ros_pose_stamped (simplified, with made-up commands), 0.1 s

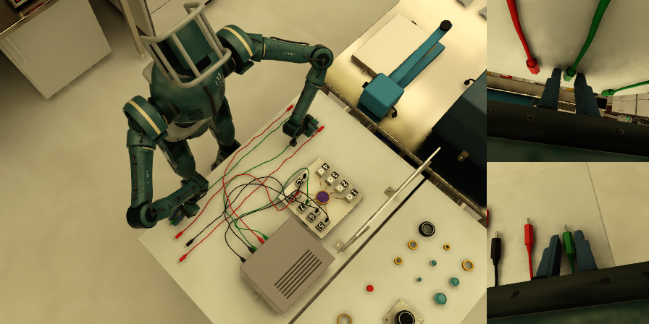R 264 -349 15, 1 -74 -67, -100 -1 0, 20. L 353 384 16, 1 74 -68, -100 0 -1, 20. Base. Camera 786 -447 1783, -27 25 -93, 69 72 -1
right_pose: {position: {x: 0.2641, y: -0.3490, z: 0.0155}, orientation: {x: 0.648, y: -0.643, z: 0.289, w: 0.287}}
right_gripper: {position: 0.0201}
left_pose: {position: {x: 0.3532, y: 0.3839, z: 0.0156}, orientation: {x: -0.648, y: 0.647, z: 0.279, w: 0.288}}
left_gripper: {position: 0.0201}
base: {forward: 0.0000, left: 0.0000, turn_left: 0.000}

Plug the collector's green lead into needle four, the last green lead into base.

right_pose: {position: {x: 0.2641, y: -0.3481, z: 0.0145}, orientation: {x: 0.650, y: -0.644, z: 0.286, w: 0.285}}
right_gripper: {position: 0.0000}
left_pose: {position: {x: 0.3532, y: 0.3839, z: 0.0147}, orientation: {x: -0.648, y: 0.647, z: 0.279, w: 0.288}}
left_gripper: {position: 0.0001}
base: {forward: 0.0001, left: 0.0000, turn_left: 0.000}
